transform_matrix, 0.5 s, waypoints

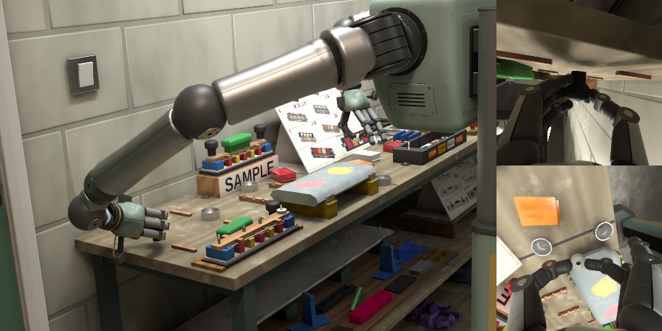R 444 -353 122, -15 5 -99, -95 27 15, 16, tips 0 -19 129, 23 80 145, 0 15 130, -23 77 145. L 604 341 50, 13 -89 -43, 99 16 -5, 31, tips 0 22 144, 23 -17 145, 0 -27 147, -23 -16 145. Base. Camera -564 1457 585, 60 -76 -25, -80 -60 -6
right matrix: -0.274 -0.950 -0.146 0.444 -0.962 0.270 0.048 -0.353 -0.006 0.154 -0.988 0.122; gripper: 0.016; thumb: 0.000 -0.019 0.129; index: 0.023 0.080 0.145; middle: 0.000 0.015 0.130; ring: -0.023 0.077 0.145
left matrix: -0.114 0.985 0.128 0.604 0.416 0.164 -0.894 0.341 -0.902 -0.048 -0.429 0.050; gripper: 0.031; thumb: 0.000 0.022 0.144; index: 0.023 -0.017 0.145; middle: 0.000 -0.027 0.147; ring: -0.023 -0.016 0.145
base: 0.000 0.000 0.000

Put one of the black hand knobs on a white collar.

right matrix: -0.274 -0.950 -0.146 0.444 -0.962 0.270 0.050 -0.353 -0.008 0.154 -0.988 0.122; gripper: 0.001; thumb: 0.000 -0.015 0.127; index: 0.023 0.077 0.146; middle: 0.000 0.007 0.125; ring: -0.023 0.078 0.145
left matrix: -0.087 0.986 0.140 0.606 0.432 0.164 -0.887 0.340 -0.897 -0.017 -0.441 0.046; gripper: 0.016; thumb: 0.000 0.012 0.141; index: 0.023 -0.015 0.144; middle: 0.000 -0.011 0.142; ring: -0.023 -0.016 0.144
